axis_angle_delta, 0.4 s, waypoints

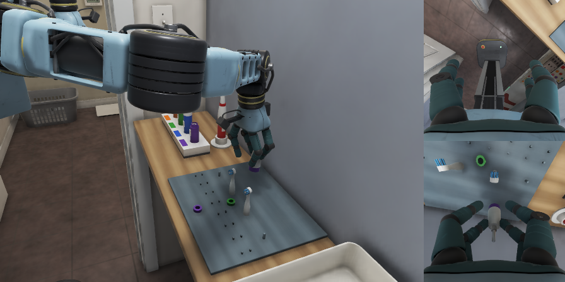R 415 -489 107, 7 -5 -100, 38 92 -2, 35, tips 19 -26 131, 19 26 131, -19 16 130, -19 -17 130. L 283 -35 278, 0 0 -100, 0 -100 0, 112, tips 19 66 131, 19 -66 131, -19 -66 131, -19 66 131. Base. Camera -175 -763 494, 73 48 -48, 56 -83 2

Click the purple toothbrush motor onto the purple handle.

right position: 3.6 10.8 3.0; rotation: 0.07 -0.07 0.99 9.6; index: 0.0 0.0 0.0; middle: 0.0 -1.8 -0.8; ring: 0.0 1.9 -0.8
left position: 0.1 0.1 0.0; rotation: -0.94 -0.35 -0.06 0.1
base: 0.0 0.0 0.0
